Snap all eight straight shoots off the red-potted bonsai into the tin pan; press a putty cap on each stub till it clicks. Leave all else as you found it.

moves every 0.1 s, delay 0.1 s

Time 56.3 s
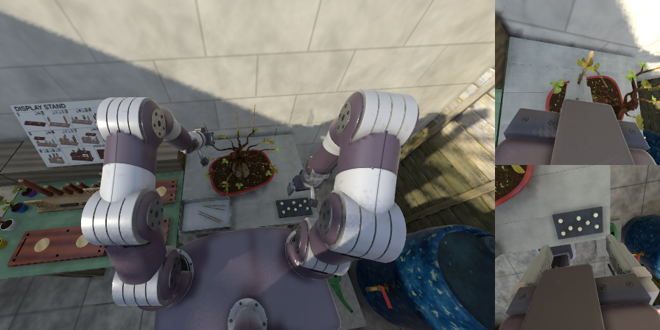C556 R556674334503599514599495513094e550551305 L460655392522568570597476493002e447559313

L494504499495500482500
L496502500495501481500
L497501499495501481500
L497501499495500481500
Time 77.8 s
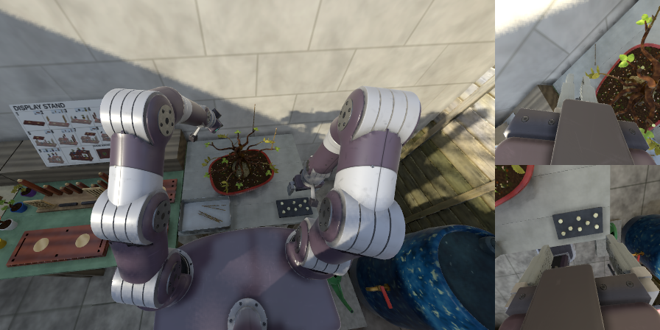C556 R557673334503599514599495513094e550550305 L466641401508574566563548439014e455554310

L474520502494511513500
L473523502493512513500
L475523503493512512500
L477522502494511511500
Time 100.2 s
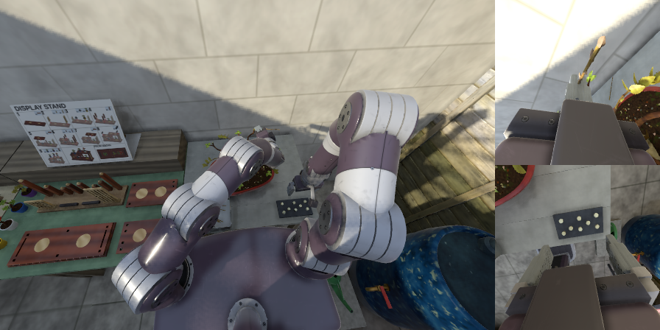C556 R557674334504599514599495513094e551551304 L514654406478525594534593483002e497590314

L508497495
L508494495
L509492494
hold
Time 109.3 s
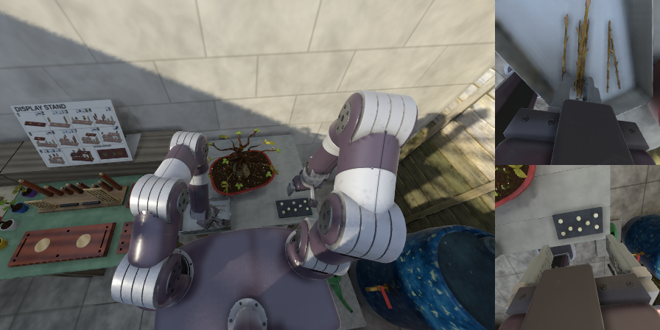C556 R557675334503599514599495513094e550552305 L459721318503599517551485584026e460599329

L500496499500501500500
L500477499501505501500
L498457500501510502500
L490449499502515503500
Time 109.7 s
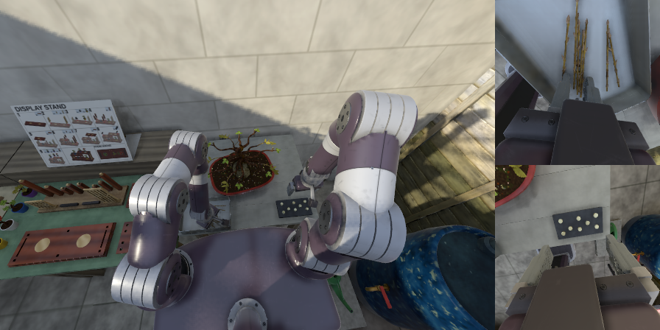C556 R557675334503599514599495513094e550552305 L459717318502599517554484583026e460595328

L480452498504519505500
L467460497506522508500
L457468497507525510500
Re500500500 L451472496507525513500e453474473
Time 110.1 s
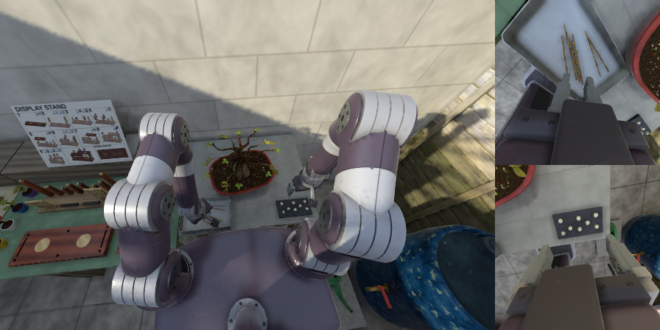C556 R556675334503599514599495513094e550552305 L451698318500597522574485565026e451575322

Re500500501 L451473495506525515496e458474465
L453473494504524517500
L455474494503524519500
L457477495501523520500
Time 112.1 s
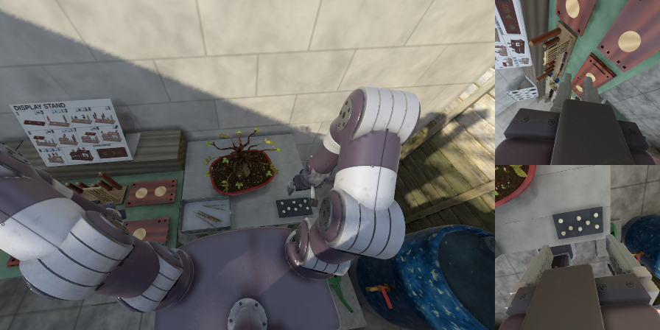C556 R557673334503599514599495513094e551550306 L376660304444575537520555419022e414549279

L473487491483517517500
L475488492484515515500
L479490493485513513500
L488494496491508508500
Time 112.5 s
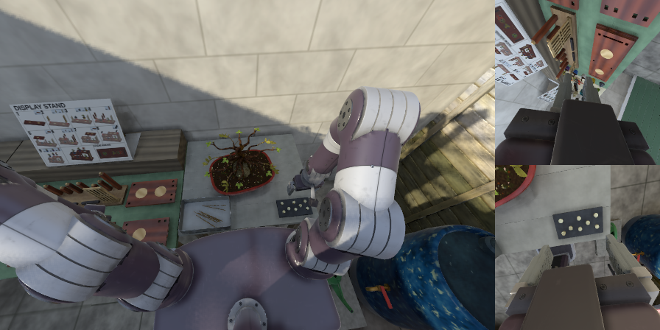C556 R557673334503599514599495513094e551550306 L365655301436569534487534407022e413548275

L496497498
hold
hold
hold
hold
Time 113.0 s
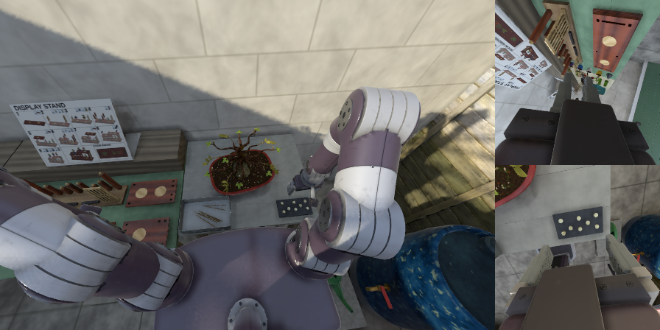C556 R557673334503599514599495513094e551550306 L361654300434567533479526406022e412548274

hold
L501499499
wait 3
B500501497
B500503489
B500506478
B501509465
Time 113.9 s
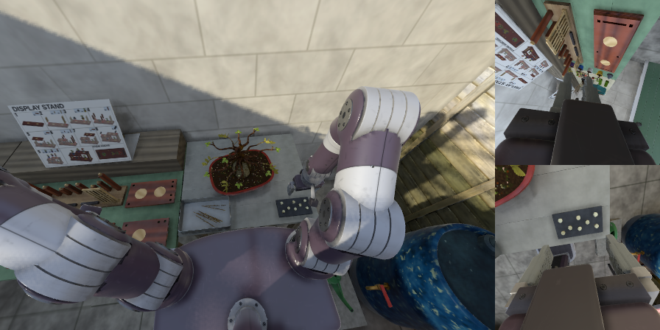C556 R557673334503599514599495513094e550550306 L361653300433567533479526406022e412548274

B501513453
B501516443
B501518435
B502519428
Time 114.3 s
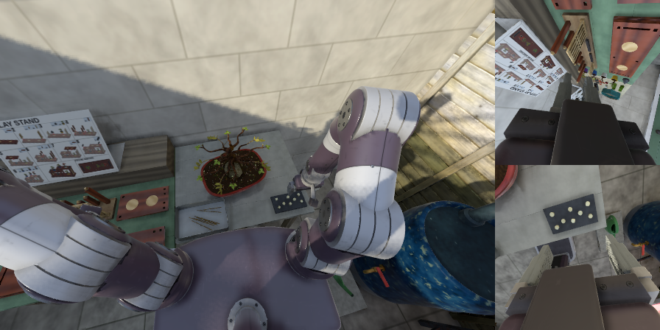C556 R557674334503599514599495513094e550550305 L361653300433567533479526406022e412548274

B502521423
B502522420
B502522420
B502521421
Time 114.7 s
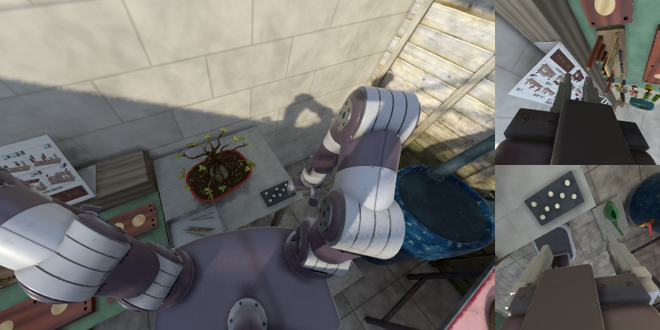C556 R557673334503599514599495513094e550550306 L361653300433567533479526406022e412548274

B502521423
B502519428
B502518435
B501515444
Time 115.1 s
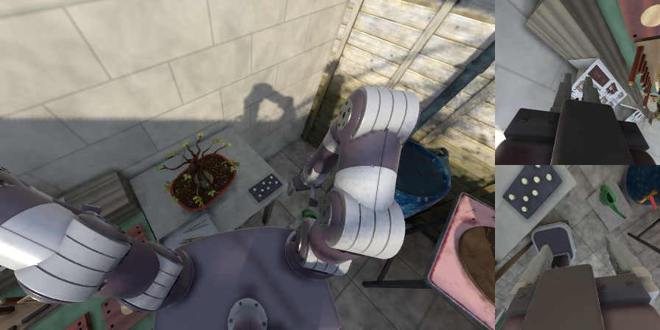C556 R557673335503599514599495513094e551550306 L362653300433567533479526406022e412548274

B501513454
B500509465
B500506477
B500503490
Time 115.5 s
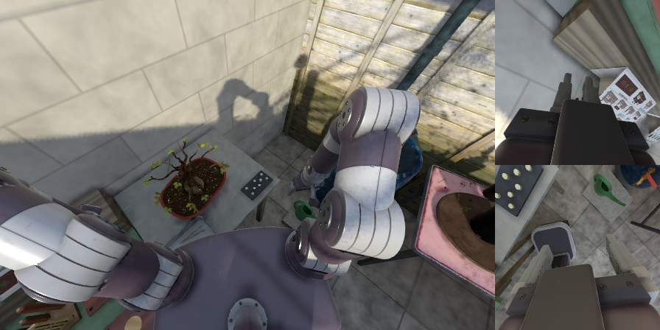C556 R557673334504599514599495513094e551550306 L362654300434567533479526406022e413548274

hold
hold
B500500500
R500504499e500504500 L501503499e500504500
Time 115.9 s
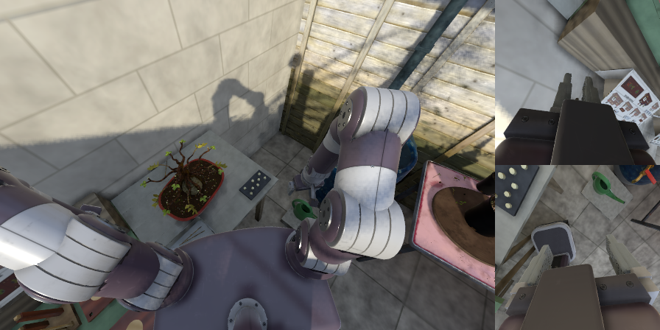C556 R557673334503599514599495513094e551550306 L361653300433567533479526406022e412548274

R500511499e500512500 L500511499e500512500
R500519500e500520501 L500520500e499520501
R501525500e501525502 L500525500e497525502
R501527500e501527503 L501526500e496526502
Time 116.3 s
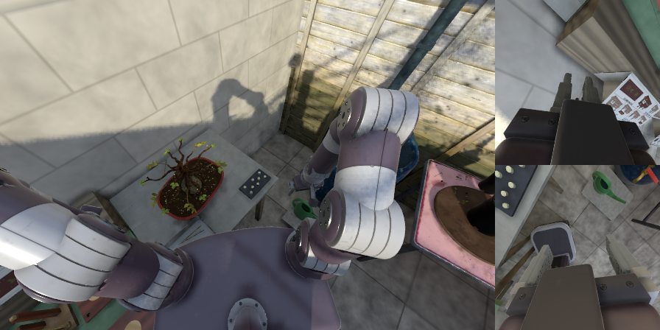C556 R557674335503599514599495513094e551551306 L361654300434567533479526406022e412548275

R500525499e500525501 L501525499e498525501
R500523499e500524500 L501523499e500524500
R501520499e500521498 L500520499e503521499
R501514499e499516496 L501513499e507515497
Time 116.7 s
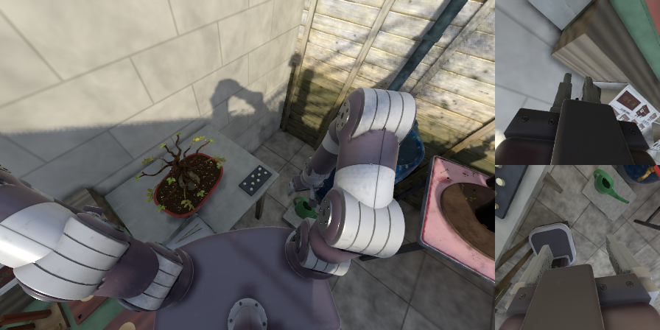C556 R557675334503599514599495513094e551552307 L361655300434567533479526406022e410549275

Re499507496
L501500499
hold
hold
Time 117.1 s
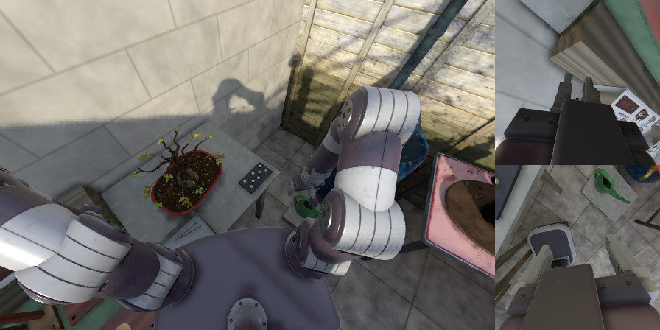C556 R557673334504599514599495513094e550550305 L362653300433567533479526406022e412547274

R500500500 L500500500
L500502504500502500500
L501507518500509502500
L501513531500515503500
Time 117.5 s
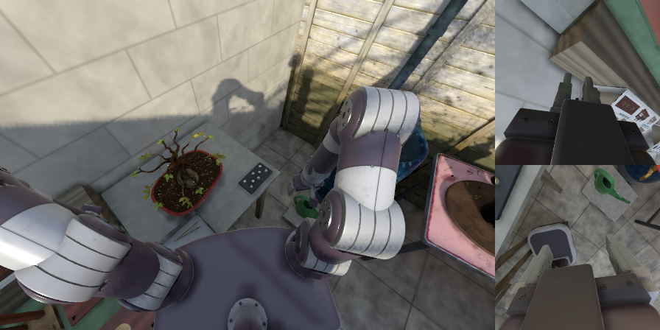C556 R557673334503599514599495513094e551551306 L361654301434567534478526406022e412548274

L501517538500518503500
L501517539501519504500
L502516538501520504500
L503516537502519503500
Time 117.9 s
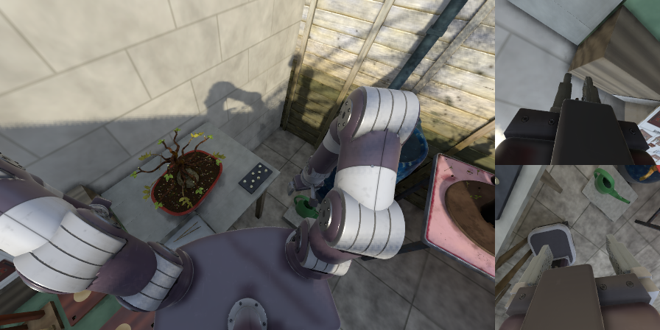C556 R557673334504599514599495513094e551551306 L361660315440564548455524414022e405556281

L503515537502519503500
L503515537502519503500
L503516537502520504500
L503516536502520504500
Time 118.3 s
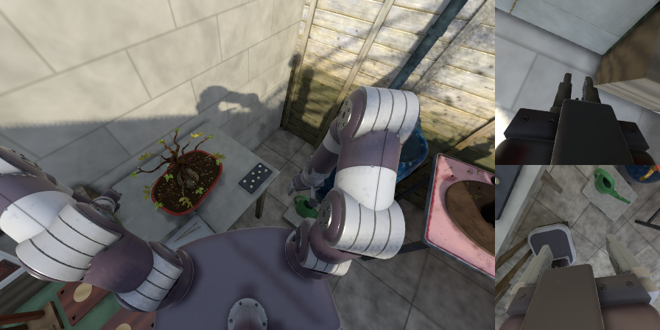C556 R557673334503599514599495513094e551551306 L362667331452561564433522429022e399565287

L505515533502519503500
L506513529501519503500
L507512526501519503500
L507512524501519503500
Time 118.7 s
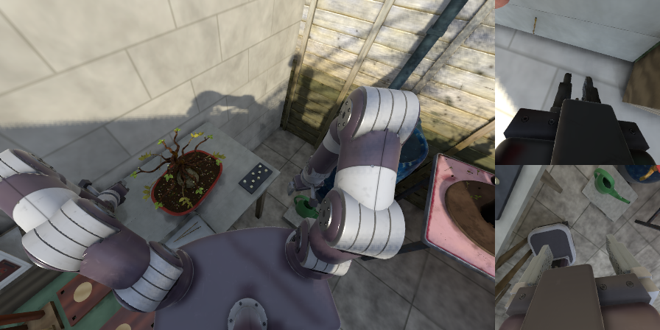C556 R557674334504599514599495513094e551550305 L364674345469557576415519450022e395574292

L508512522500519503500
L509511520500519504500
L510511518500519504500
L510511517500519503500
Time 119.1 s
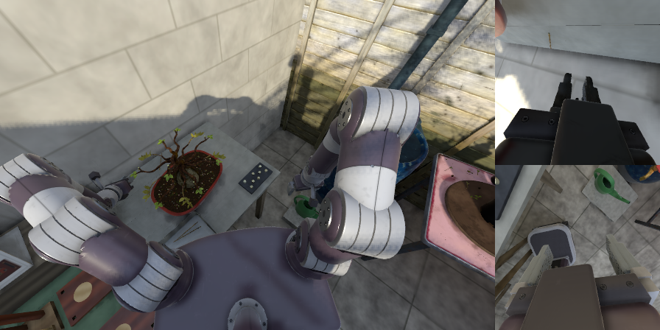C556 R557674334504599514599495513094e551551305 L367679355487556582404515475022e391581295

L510510517500519503500
L511510517501519504500
L512511517501519504500
L512511517501519503500
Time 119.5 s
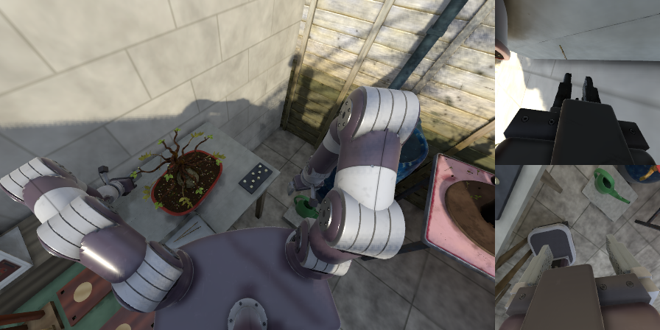C556 R557674334504599514599495513094e551551305 L371684363507556582400510501022e389589298

L512510518501519503500
L514511519501518504500
L516512521502518504500
L517511521502517503500
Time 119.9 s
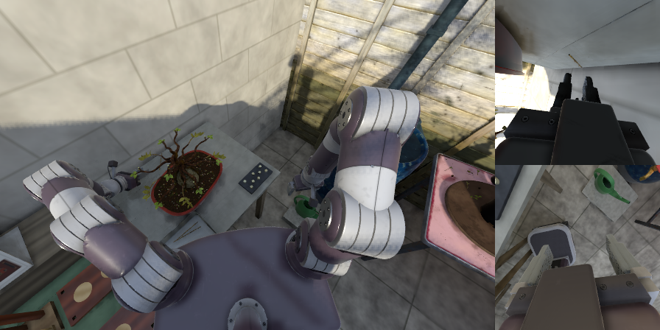C556 R557673334504599514599495513094e551550305 L376689371526556578404505528022e388598302

L515509519501515502500
L512506515501511502500
hold
hold
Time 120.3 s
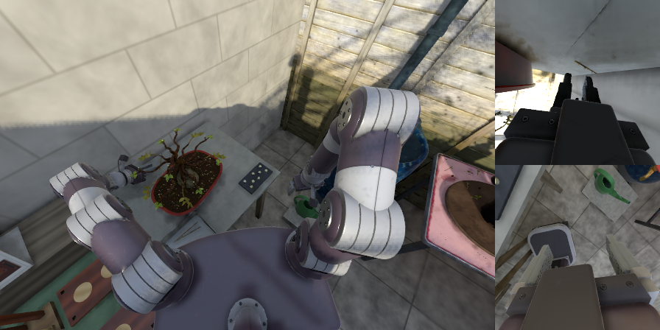C556 R557674334504599514599495513094e551550305 L382694379541556572413501548022e390608307

L501498499
hold
L501500501500499500497
L502502504501494500500
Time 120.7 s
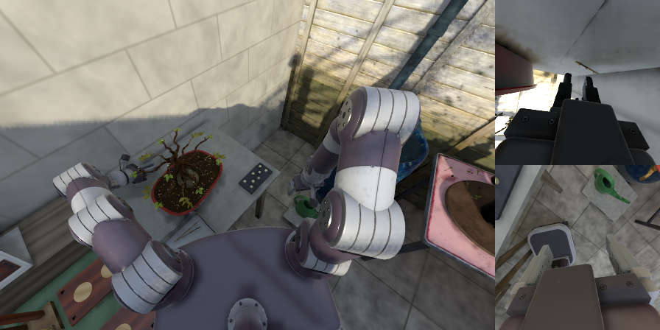C556 R557673334504599514599495513094e551550305 L382694379541556572413500549022e390608308

L503504507501489500500
L504505507501487500500
L504505507501487500500
L504506507501487500500
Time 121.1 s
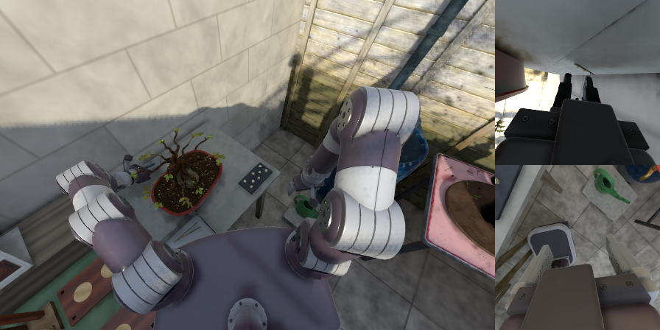C556 R557674334504599514599495513094e551550305 L383696382532555577407500538022e392607309

L503506506501488501500
L502506503500492501500
L502507500500497500500
L501506499
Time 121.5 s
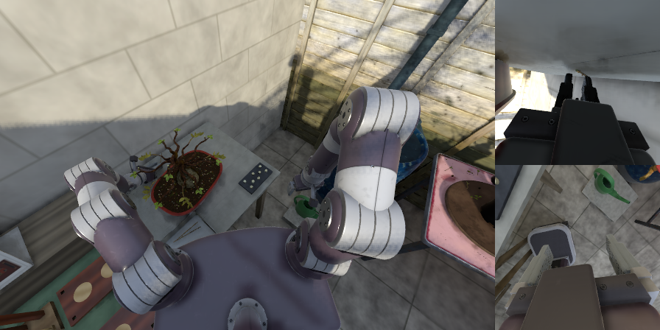C556 R557674334504599514599495513094e551550305 L384699384519554582403500523019e396607311

L500504499
L500503499500500500481
hold
hold
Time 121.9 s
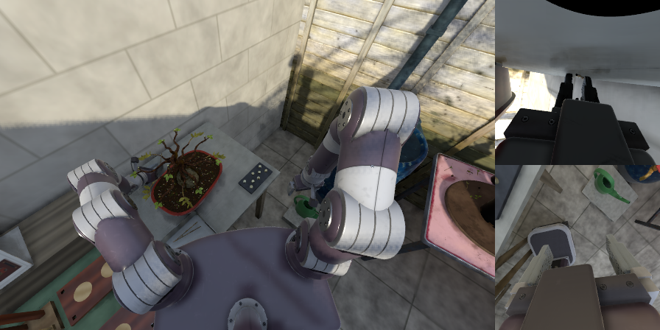C556 R557674335503599514599495513094e550551306 L384700385519554582403500523019e395609312

hold
hold
L501503499
L501502499
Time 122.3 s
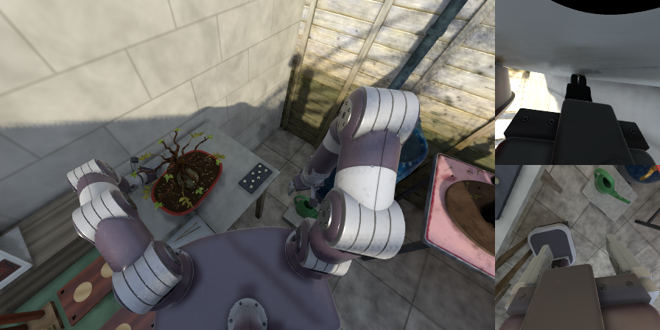C556 R557674334503599514599495513094e550551306 L384700385519554582403500523002e395609312

L501498499
L500492497499501500500
L498479492500505500500
L496472487500507500500
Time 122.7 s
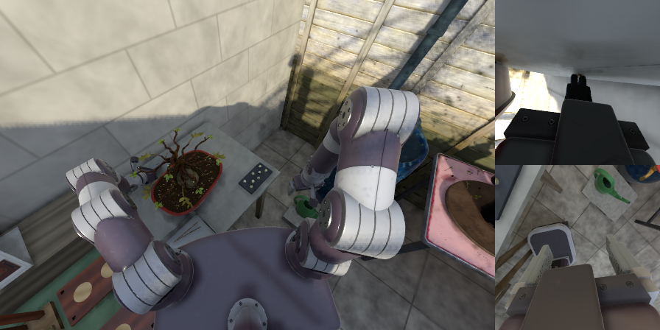C556 R557674334504599514599495513094e551551305 L384699384519554582403500523002e396608311

L498480490500506500500
hold
hold
L491493484
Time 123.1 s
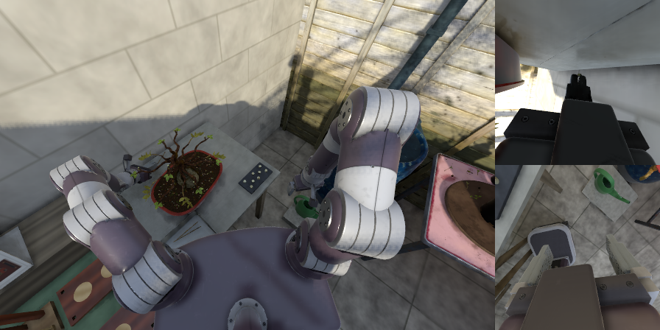C556 R557673334504599514599495513094e551550306 L383692381525554580404500530002e393602309

L481485466500501500500
L477481456499500499500
L478480455499498498500
L480479456498494498500
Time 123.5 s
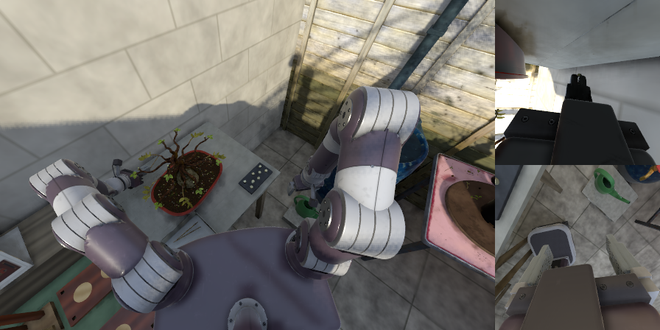C556 R557674334504599514599495513094e551550305 L377687370525555580404500530002e389596302

L482478457497491498500
L484477457497488497500
L484476456497487497500
Re500500499 L486477455497487497500e498469471
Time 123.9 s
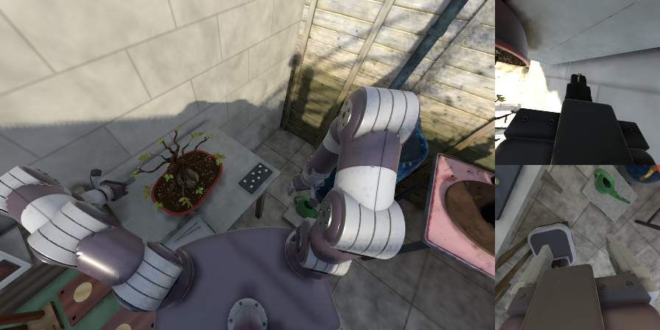C556 R557674334504599514599495513094e551551305 L369679352516556581402504517002e385585289

L488477455497487497500
L492477454497487497500
L497478453497487496500
L502478452496486496500
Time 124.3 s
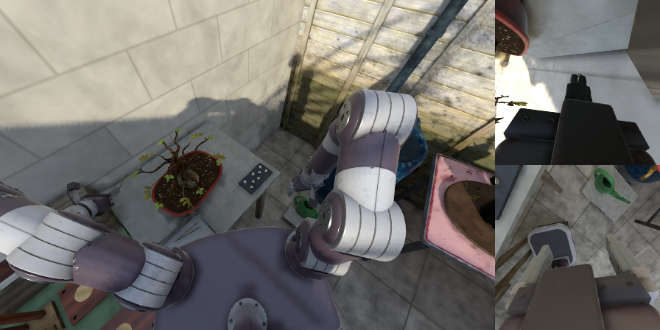C556 R557675334504599514599495513094e551552305 L363671334503559581400508498002e386573277

L505479452496486496500
L507479453496487496500
L508480453496488496500
L508482456496488496500
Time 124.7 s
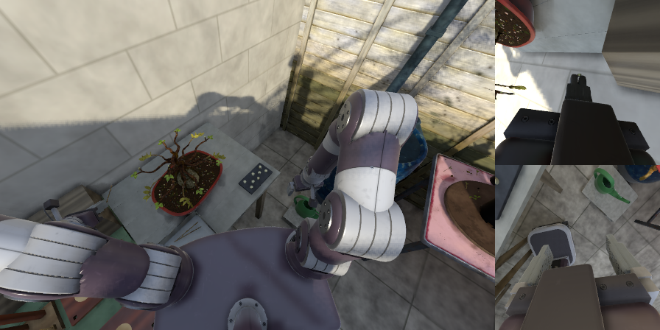C556 R557674334504599514599495513094e551552305 L364662314490563577403513478002e392561265

L507484462497489497500
L504490477498494498500
hold
L501500499
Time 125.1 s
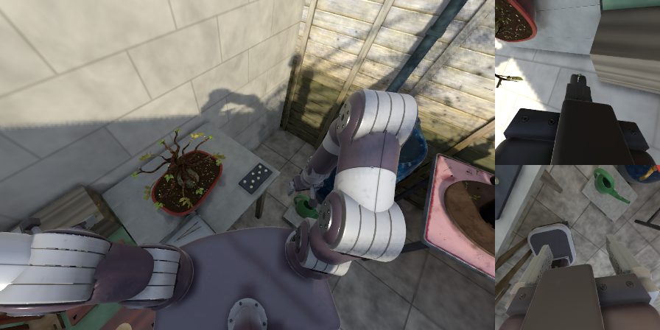C556 R557674335503599514599495513094e550552306 L366656299482566573408515464002e399553256

hold
L501499500
R501495500e500500499 L501494500e500495501
R501487500e500488500 L501486500e500487500
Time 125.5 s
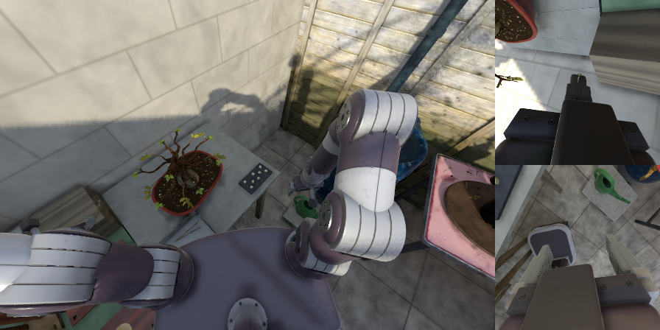C556 R557674334504599514599495513094e551552305 L366656299483567572408515464002e400553256

R501479499e501478502 L500478499e499479500
R501474499e501473503 L500474499e499474500
R501471500e500472500 L501472500e501472500
R500472500e499473498 L501472500e502473501
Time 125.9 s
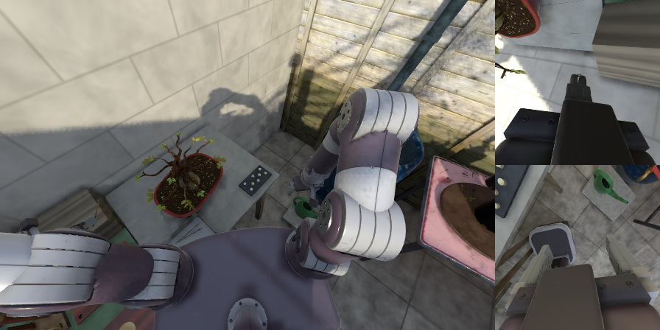C556 R557674335504599514599495513094e551551306 L366655299483567572408515464002e400552256

R501477500e500477500 L501475500e500476500
R501484500e501483503 L501482500e497482500
R501492499e501491502 L501491500e498492500
Le500498500
